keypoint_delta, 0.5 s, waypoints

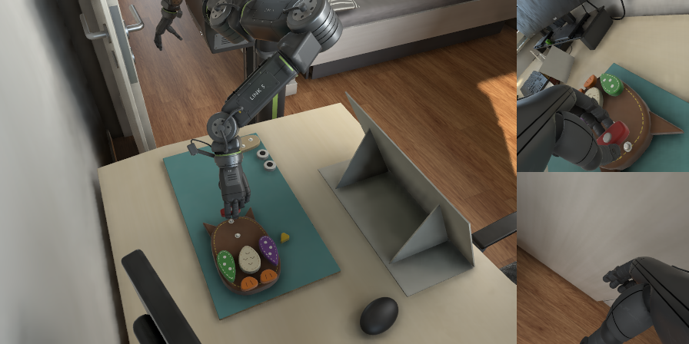R -384 883 1570, 27 96 8, -90 28 -34, 81, tips 13 -10 103, 18 89 104, 3 90 105, -11 90 102, -24 88 86. L -64 744 556, 0 100 0, -23 0 97, 17, tips 13 -23 104, 20 -54 105, 5 -52 105, -9 -35 48, -18 -35 44. Base. Camera 1571, 0 74 67, 100 0 0

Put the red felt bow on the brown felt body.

R500500500500500500500500500 L500528499503500485498500515t501494498i499503499m500502500r500500501l501501500 B501500500
